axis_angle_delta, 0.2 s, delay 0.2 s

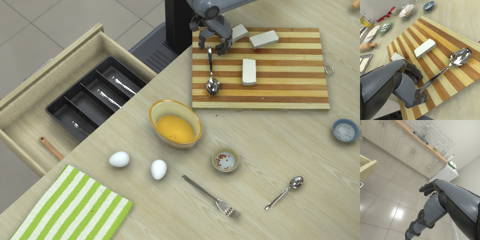R 530 -290 327, 0 0 -100, 98 -21 0, 96, tips 17 -13 122, 29 106 123, 6 107 125, -18 107 121. L 227 371 168, 20 -19 -96, 62 -73 28, 37, tips 17 -21 123, 26 -77 124, 6 -72 125, -13 -42 63. Camera 1085 1025 1576, -37 -34 -86, -67 74 0

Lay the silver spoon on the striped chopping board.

right position: 0.0 0.0 0.0
left position: 0.0 0.0 3.5; gripper: 3.5; thumb: 0.0 0.0 0.0; index: -0.1 0.4 0.1; middle: 0.0 -0.1 0.0; ring: 0.0 0.2 0.4
